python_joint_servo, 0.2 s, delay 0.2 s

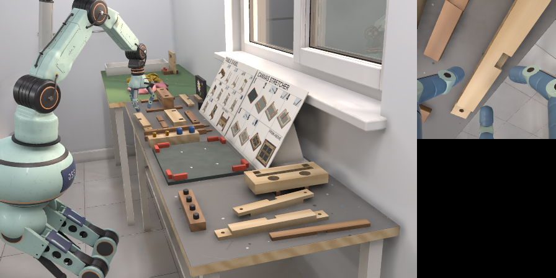R joints -62 34 92 -12 50 -130, 235 481 73, 0 1 -100, -95 -32 0, 58, tips 0 -37 147, 32 18 147, -32 18 147. Torso joints 190. Base. Camera 601 -1543 585, -3 95 -32, 100 1 -5
arm.servo_j([-1.080, 0.591, 1.602, -0.206, 0.868, -2.266])
arm.gripper.move(0.058)
arm.move_thumb(0.000, -0.037, 0.147)
arm.move_index(0.032, 0.018, 0.147)
arm.move_middle(-0.032, 0.018, 0.147)
torso.move(0.190)
base.move(0.000, 0.000, 0.000)

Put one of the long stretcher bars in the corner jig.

arm.servo_j([-1.048, 0.606, 1.712, -0.230, 0.740, -2.270])
arm.move_index(0.032, 0.019, 0.147)
arm.move_middle(-0.033, 0.019, 0.147)
